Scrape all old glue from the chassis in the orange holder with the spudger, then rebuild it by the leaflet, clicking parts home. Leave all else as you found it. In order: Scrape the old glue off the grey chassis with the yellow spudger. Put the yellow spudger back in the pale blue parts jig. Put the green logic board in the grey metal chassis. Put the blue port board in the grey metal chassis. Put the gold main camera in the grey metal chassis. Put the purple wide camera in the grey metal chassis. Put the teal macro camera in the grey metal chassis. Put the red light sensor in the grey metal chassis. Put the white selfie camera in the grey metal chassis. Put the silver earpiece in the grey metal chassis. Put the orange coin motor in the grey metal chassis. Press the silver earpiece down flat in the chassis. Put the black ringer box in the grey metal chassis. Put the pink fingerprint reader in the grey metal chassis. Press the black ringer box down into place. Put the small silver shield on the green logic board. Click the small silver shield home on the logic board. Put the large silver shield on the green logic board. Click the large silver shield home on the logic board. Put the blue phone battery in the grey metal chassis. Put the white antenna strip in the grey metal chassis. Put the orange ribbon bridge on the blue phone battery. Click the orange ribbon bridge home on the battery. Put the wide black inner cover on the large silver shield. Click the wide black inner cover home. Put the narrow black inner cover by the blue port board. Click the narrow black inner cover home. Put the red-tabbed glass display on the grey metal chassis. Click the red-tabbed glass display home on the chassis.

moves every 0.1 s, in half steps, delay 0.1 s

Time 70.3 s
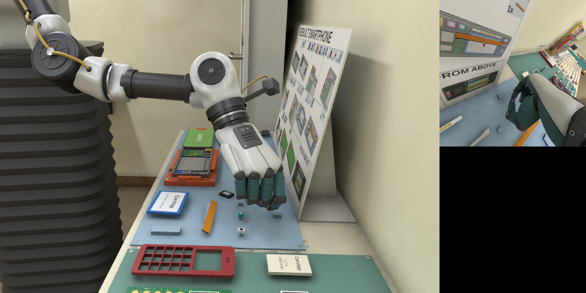C520 R512567379507600504545500411001t518534606i519557608m507544566r490542559l479541553e419520425

R459488615506528500500
R456496623506530500500
R456498623506532500500
R456498623506532498500
R456498623504530498500
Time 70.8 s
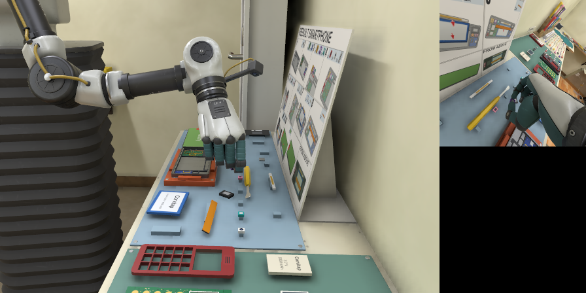C520 R502565406510599506523504403001t518534606i519557608m507544566r490542558l478541553e412529436

R456500621504528500500
R457498617504526500500
R463500607504522500500
R470506588504516500500
R479514555502510500500
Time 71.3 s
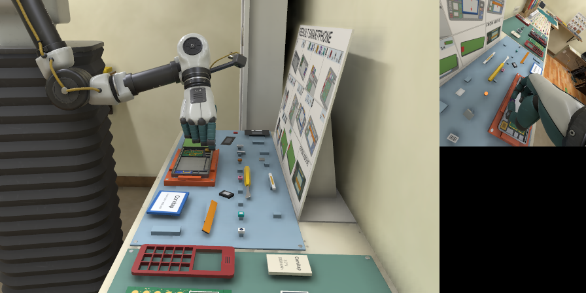C520 R491566436513599507500507400001t518534606i519557608m507544566r490542558l478541553e407537461

R490520529
R497514510
hold
R498498502
hold
